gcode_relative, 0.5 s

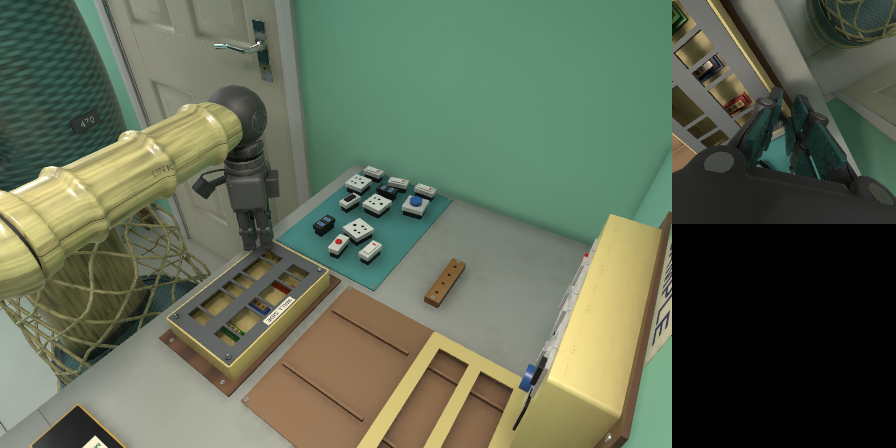R 570 -34 840, -2 -1 -100, -45 89 0, 16. Camera 924 -485 1321, -31 70 -64, 93 37 -4

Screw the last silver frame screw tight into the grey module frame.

G91 G1 X3.6 Y-4.9 Z-0.7 A-0.2 B0.1 C21.5 S0.0
